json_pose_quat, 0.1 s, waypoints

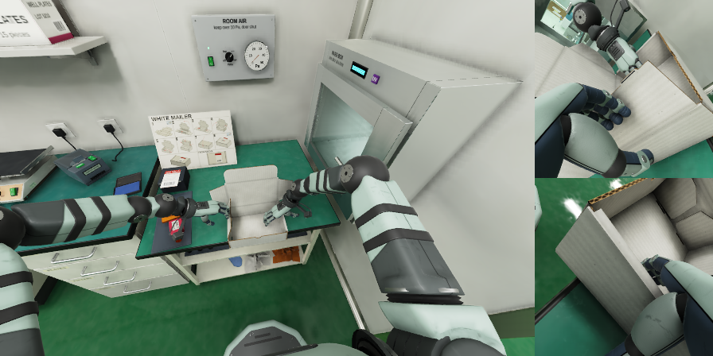R 528 -146 804, 2 -19 -98, -2 98 -19, 81, tips 13 -31 89, 18 110 90, 3 111 91, -10 111 88. L 508 106 912, 6 -19 -98, -27 94 -20, 44, tips 13 -15 104, 18 -71 106, 3 -72 105, -10 -74 102. Base. Camera 131 -13 1492, 69 -12 -71, -17 -99 0
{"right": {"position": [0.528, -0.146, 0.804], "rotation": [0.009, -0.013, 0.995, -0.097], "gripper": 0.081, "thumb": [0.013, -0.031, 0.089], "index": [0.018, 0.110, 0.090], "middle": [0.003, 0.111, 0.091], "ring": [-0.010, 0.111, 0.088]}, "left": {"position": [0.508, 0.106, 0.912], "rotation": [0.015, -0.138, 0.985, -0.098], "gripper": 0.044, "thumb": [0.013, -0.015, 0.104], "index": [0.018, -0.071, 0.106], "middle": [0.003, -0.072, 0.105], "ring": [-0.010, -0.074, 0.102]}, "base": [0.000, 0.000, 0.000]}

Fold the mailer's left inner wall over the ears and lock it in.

{"right": {"position": [0.527, -0.149, 0.794], "rotation": [0.000, -0.003, 0.993, -0.121], "middle": [0.001, 0.105, 0.095], "ring": [-0.011, 0.110, 0.088]}, "left": {"position": [0.513, 0.093, 0.905], "rotation": [0.015, -0.126, 0.984, -0.128], "gripper": 0.046, "thumb": [0.013, -0.005, 0.105], "index": [0.018, -0.073, 0.105], "middle": [0.004, -0.073, 0.105]}}
